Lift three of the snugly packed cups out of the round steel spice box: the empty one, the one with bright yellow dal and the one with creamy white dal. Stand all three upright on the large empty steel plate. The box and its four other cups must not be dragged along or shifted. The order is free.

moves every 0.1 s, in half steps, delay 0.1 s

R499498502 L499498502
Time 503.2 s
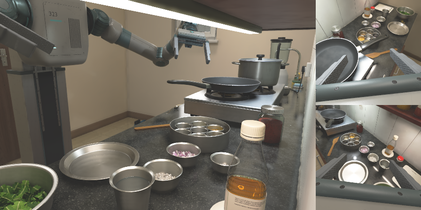C515 R448501361582553520523500403128e339526372 L537513496498561421402484491128e503516613

R508502508499502502500
R521508518500502504500
R544516534499506508500
R568524550499508513490
R586532563500510515500e577498487
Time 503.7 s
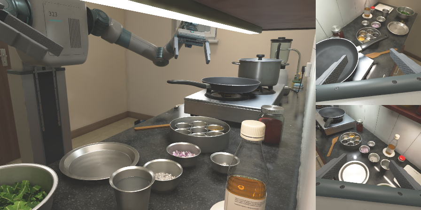C515 R455504365580557517520501402118e343526371 L537513496498561421402484491128e503516613

R596536571501512518483e598502489
R600540573500514520500e614504496
R600540573498514519483e623502502
R600540573498514521500e631504510
R599542574500514520483e636506518
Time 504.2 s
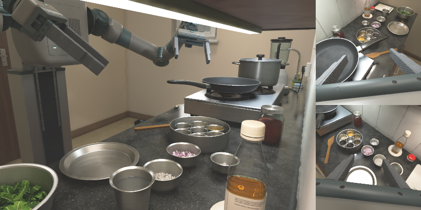C515 R476513380572568510510503401084e367526370 L537513496498561421402484491128e503516613

R600542573500514522500e639506526
R598546572500514520483e637506536
R596546571500514522500e634502544
R595548573500514520484
R593550572500514522500e615484542
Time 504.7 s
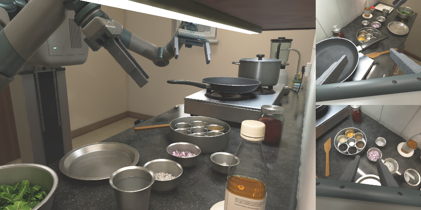C515 R498523396561579503499504400034e396526378 L537513496498561421402484491128e503516613

R592556570498514519474e605476540
R591558567498514521500e602472541
R589562566500512520500e597468543
R587566565500512520500e596474551
R584572564500514520500
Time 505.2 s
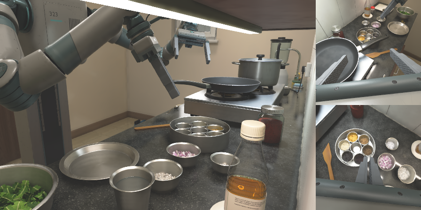C515 R518536411548588497489503401006e418521387 L537513496498561421402484491128e503516614

R579578560500514520500
R572584555499512517500
R559578545501510513500
R542568533500508511500
R524546519
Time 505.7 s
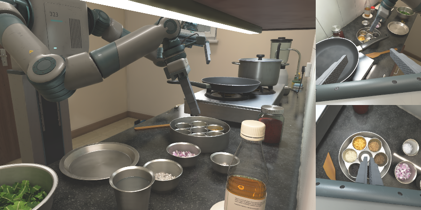C515 R533553422535593493480500402006e434520402 L537513497498561421402484491128e503516614

hold
R499508502
hold
hold
R498498499
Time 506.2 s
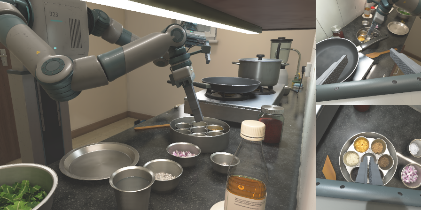C515 R535557423534594492479500402006e435520404 L537513497498561421402484491128e503516613

hold
hold
R496496498
hold
R496496498
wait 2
R496512498
R496530498
R495544496
R495544496
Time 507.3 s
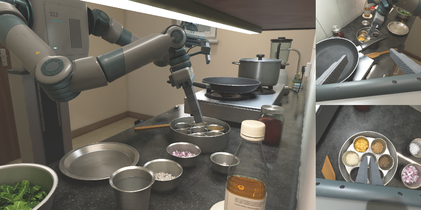C515 R534560423534594492479500402006e433522404 L537513497498561421402484491128e503516613

R497536497
R496530500
R497518501
R497510501500500500517
hold
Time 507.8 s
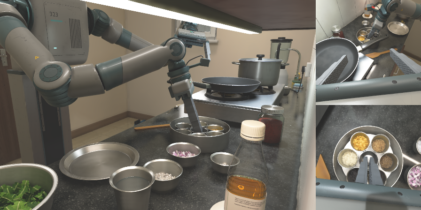C515 R534567423534594492479500402006e432525404 L537513496498561421402484491128e503516613

R498498499
hold
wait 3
R496484498
R496468498
R496440498
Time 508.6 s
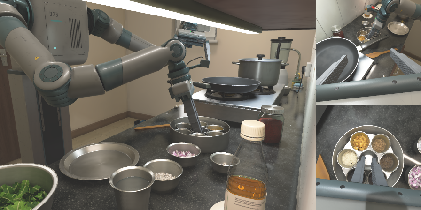C515 R534566423534594492479500402019e432524404 L537513496498561421402484491128e503516613

R493420497
R473414486e501458468
R448422474500502500500e481464448
R418446457500506500500e451480431
R398466444500512500500e429484418
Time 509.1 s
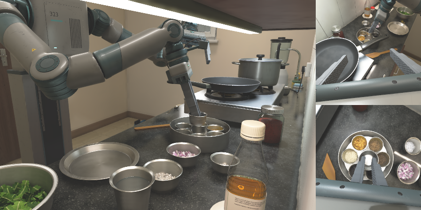C515 R529551420534594492478500402019e430517396 L537513497498561420402484491128e503516614

R383486437502516501500e413494418
R378494435502520501500e405498421
R378500435502522501500e401490421
R378500433501522503500e399488427
R377500432501522503500e397490437
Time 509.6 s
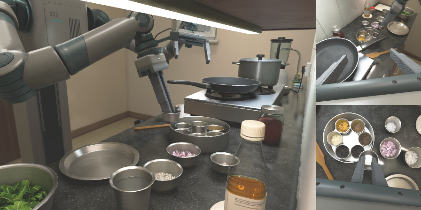C515 R505548406534593488466500406019e410515378 L537513496498561420402484491128e503516614

R376500434501522503500e393492444
R376500434500524500500e388476442
R376500434500524500500e385470445
R376502434502524501500
R378506435501522503500
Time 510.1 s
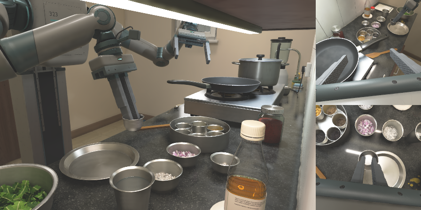C515 R479548392531593482450500413019e384511365 L537513496498561420402484491128e503516614

R385514438501522503500
R398524444499522502500
R424536459500520500500
R450538474500514500500
R476528490500508500500
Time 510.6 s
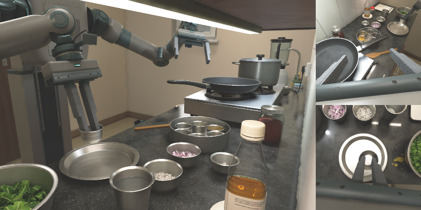C515 R458553380528594478437500422019e363510362 L537513496498561421402484491128e503516614

R489514495
hold
hold
hold
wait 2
R499498502
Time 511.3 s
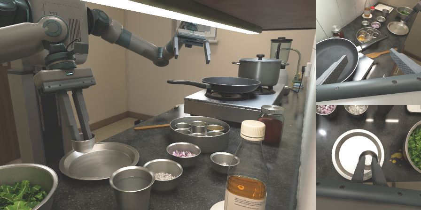C515 R456556379527594478436500424019e362510362 L537513496498561421402484491128e503516613

R500498504
L497498501
hold
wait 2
R498512499
R496528498
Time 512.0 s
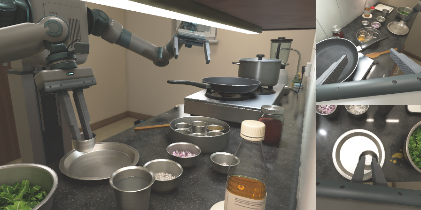C515 R456556379527594477436500424019e362511362 L537513496498561421402484491128e503516613

R496544498
R496548498
R497542501
R499534502500500500500
R499522502
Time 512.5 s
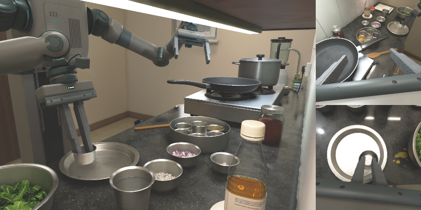C515 R456565379527594478435500424019e360514363 L537513496498561421402484491128e503516613

R498514499
R498506499
R497502501500500500494
R497500501
R497498501500500500496
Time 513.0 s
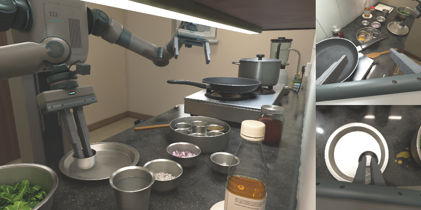C515 R456567379527594478436500424013e360515364 L537513496498561421402484491128e503516613

hold
R498494499
hold
R500496500
hold
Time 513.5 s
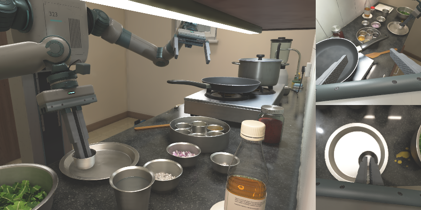C515 R456567379526594478436500424007e360515364 L537513496498561421402484491128e503516613

R499498502
hold
R497494501
R497476501
R501452503
R516432509
R535428519500498500500
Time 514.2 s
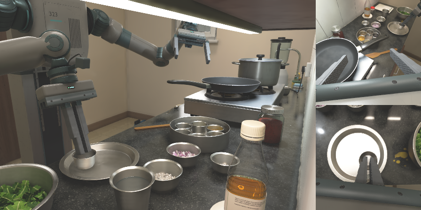C515 R457561380527594478436500424007e361513363 L537513496498561421402484491128e503516613

R568440535500494500500
R596458551500490500500
R615478562500486500500
R622490565500482500500
R622496565498480499500
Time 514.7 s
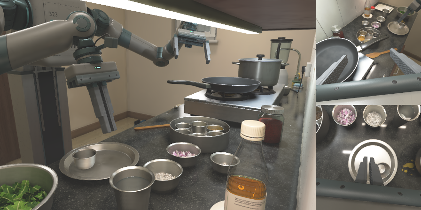C515 R476552390528594480442500419007e385515367 L537513496498561421402484491128e503516613

R621498564499478497500
R621498564499478497500
R621498564501478498500
R622498565501478498500
R622496565499478497500
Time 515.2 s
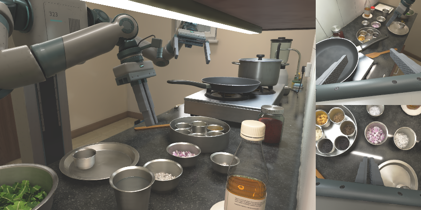C515 R503552404531594485455500410007e410514378 L537513496498561421402484491128e503516614

R621498564499478497500
R621496564499478497500
R621498564499478497500
R621498564499478497500
R619502563500478496500
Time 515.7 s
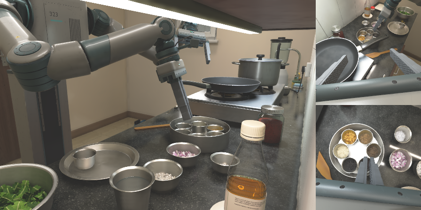C515 R530553418533594489471499404007e431510393 L537513496498561421402484491128e503516614

R612506558502480496500
R589516546502484496500
R563524531499488497500
R531522515
hold
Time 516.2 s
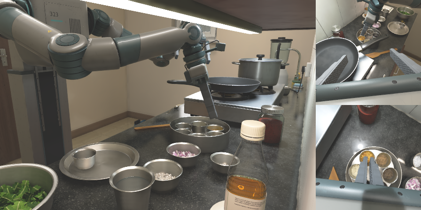C515 R548556428534594493482499402007e444506406 L537513497498561421402484491128e503516614

hold
hold
hold
hold
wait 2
R496498498
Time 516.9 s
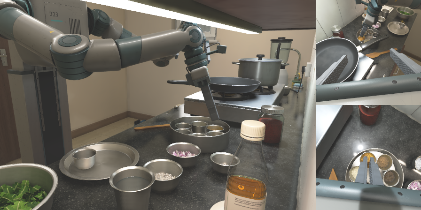C515 R548557428535593493482499402007e444506406 L537513496498561421402484491128e503516614

hold
R496498498
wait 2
R498512499
R498528499
R498542499
R498544499
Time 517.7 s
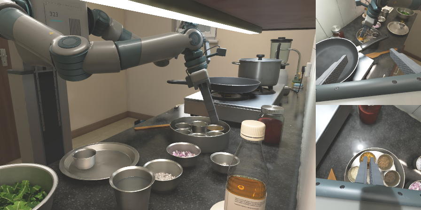C515 R548561427535593493482500402007e443508407 L537513496498561421402484491128e503516614

R498536499
R497528501
R497518501
R498510499500500500516
R498502499
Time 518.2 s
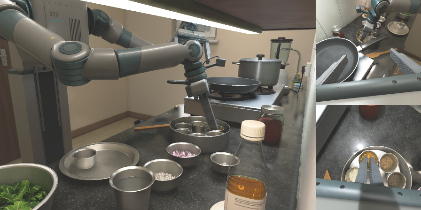C515 R548567428535593493482499402017e443511408 L537513496498561421402484491128e503516614

R498498499
hold
hold
hold
R498484499
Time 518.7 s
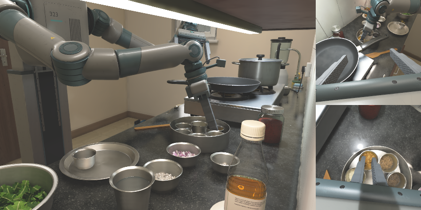C515 R548567427535593493482499402019e443511408 L537513496498561421402484491128e503516614

R498468499
R496438498
R491420496
R472414484
R448422469
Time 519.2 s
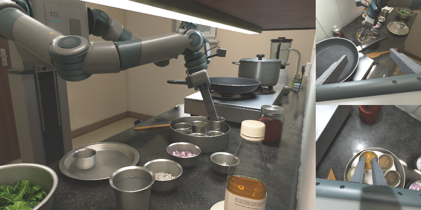C515 R547555427535593493482499402019e443505405 L537513497498561420402484491128e503516614

R419446450502504501500
R401466436502510501500
R387484428502516501500
R383494427500518500500
R382500426500520500500
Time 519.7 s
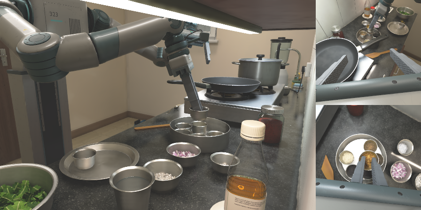C515 R527548414535593491475500403019e428507388 L537513496498561420402484491128e503516614

R382500426500520500500
R380502425502522501500e401524441
R380500425501522503500
R380500425501522503500
R382500426501522503500
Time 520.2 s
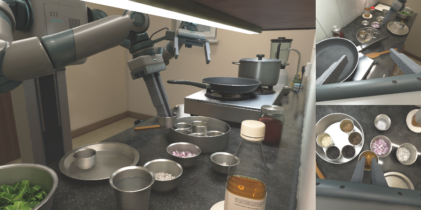C515 R503548398533593486460500408019e406511374 L537513496498561420402484491128e503516614

R382502426500522500500
R381506428500522500500
R386514430500520500500
R398524437501520503500
R424536453501516503500
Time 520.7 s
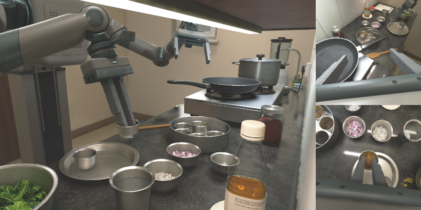C515 R479550382531593481446500416019e382511365 L537513496498561420402484491128e503516614

R453540472499514502500
R477530488500508500500
hold
hold
hold
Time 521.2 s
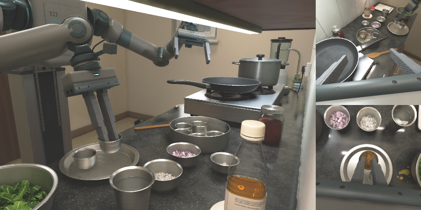C515 R473556379529593479441500419019e375513364 L537513496498561421402484491128e503516614

hold
hold
hold
R499498502
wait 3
R499514502
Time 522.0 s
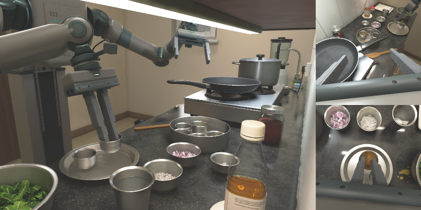C515 R473556379529593479441500419019e376513364 L537513496498561421402484491128e503516614

R499528502
R497544501
R498546499
R498542499
R497534501
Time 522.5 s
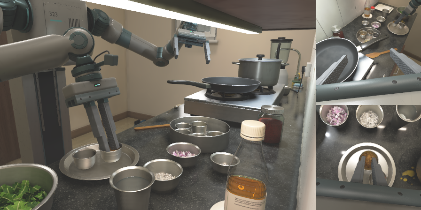C515 R473564379529594479441500419019e374516366 L537513496498561421402484491128e503516614

R499522502
R497512501
R497506501
R498502499500500500495
hold
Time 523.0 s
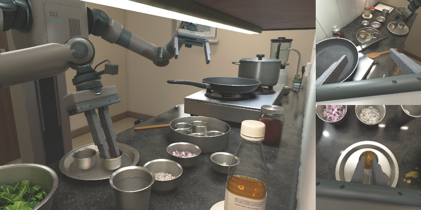C515 R473567379529593479441500419019e374518366 L537513496498561421402484491128e503516614

R498500499500500500490
hold
R497494501
hold
hold
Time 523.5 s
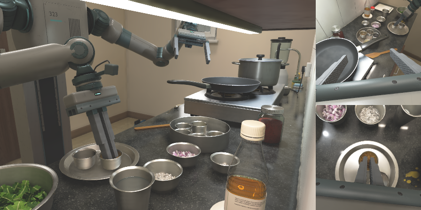C515 R473567379529593479441500419008e373517366 L537513496498561421402484491128e503516613

hold
hold
hold
R499478502
R501456503
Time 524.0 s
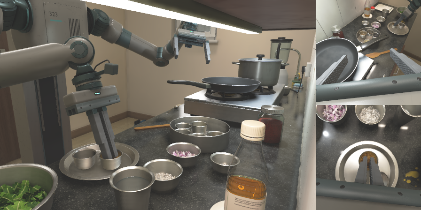C515 R473567379529593479441500419008e374517366 L537513496498561421402484491128e503516614

R511432511500498500500
R523428523500494500500
R548438544500484500500
R572454565500474500500
R589474581499464502500
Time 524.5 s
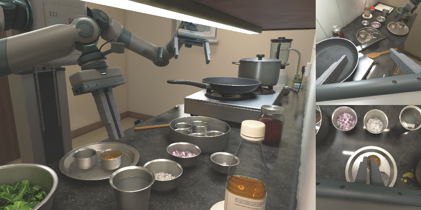C515 R480554385531593482448500415008e384513366 L537513496498561421402484491128e503516614

R597488589499458502500
R599496590500454500500
R599496590501454498500
R597498589501454498500
R597496589500454500500
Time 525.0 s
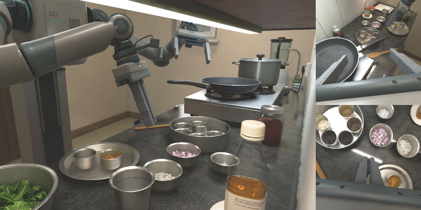C515 R501552404534594492478500402008e405513374 L537513496498561421402484491128e503516614

R596498591500454500500
R597496589500454500500
R596498591501454498500
R595498588501454498500
R591504587501454498500
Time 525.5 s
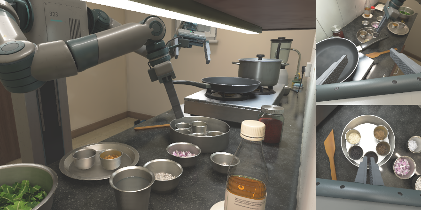C515 R523553424534594504512500401008e425510386 L537513496498561421402484491128e503516614

R585508582501456498500
R568518566501464498500
R546522546501472498500
R523518523
hold
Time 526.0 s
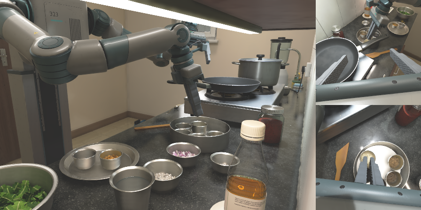C515 R537556437532594513537500407008e437508398 L537513497498561421402484491128e503516614

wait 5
R496498498
hold
R496498498
hold
hold
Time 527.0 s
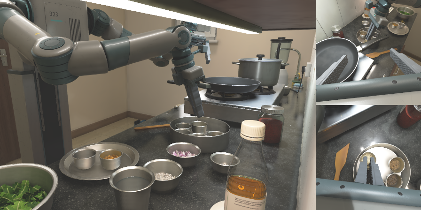C515 R537557437532594513537500407008e437508398 L537513496498561421402484491128e503516614

R498514499
R499530497
R499542497
R498542499
R498536499
R498528499
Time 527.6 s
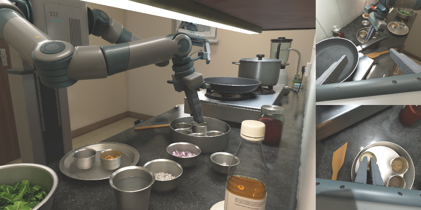C515 R537564437532594513537500407008e436512399 L537513496498561421402484491128e503516614

R498518499
R498510499498500499515
hold
hold
R498498499
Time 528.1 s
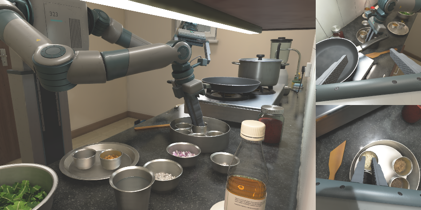C515 R537567437532594513538500407019e435513399 L537513496498561421402484491128e503516614

hold
hold
hold
R497484501
R496466500
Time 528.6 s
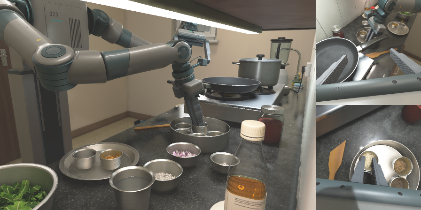C515 R537567437532594513538500407019e436513399 L537513496498561421402484491128e503516614

R494434498
R489414495
R467410481
R438424467502504501500
R408450446502512501500
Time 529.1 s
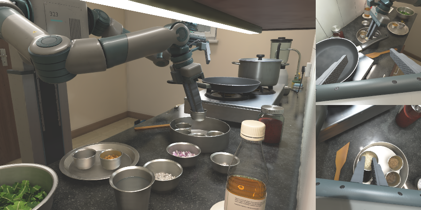C515 R533552435532594512537499407019e434506393 L537513497498561420402484491128e503516614

R387472435502522501500
R376488428500528500500
R373496425500532500500
R373500426499532502500
R373500425501534503500
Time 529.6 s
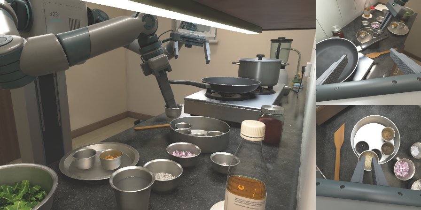C515 R508548420535594506518499402019e413508377 L537513496498561420402484491128e503516614

R373500426501534503500e387516448
R372500424502534501500e381512452
R371502426500534500500e378506455
R372504424500534500500
R376514428499534502500
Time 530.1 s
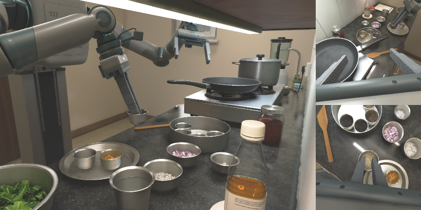C515 R481548404535593497493500400019e387510365 L537513496498561420402484491128e503516614

R387524433501534503500
R414538451501530503500
R446542468500522500500
R473532486500512500500
hold
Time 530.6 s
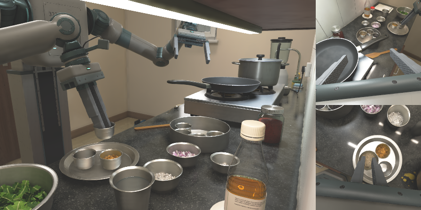C515 R465555393534594491474500403019e368511362 L537513496498561421402484491128e504516613

hold
hold
hold
hold
R500500500
